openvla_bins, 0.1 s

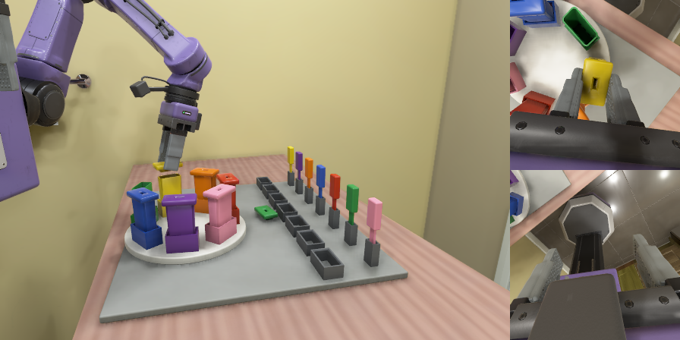R -272 -81 287, 1 96 27, -14 27 -95, 94. L -180 -16 669, -22 97 12, -53 -22 82, 32. Base. Camera 1174, -1 -96 -27

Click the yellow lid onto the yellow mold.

128 128 128 128 128 128 255 128 128 128 128 128 128 57 128 128 128
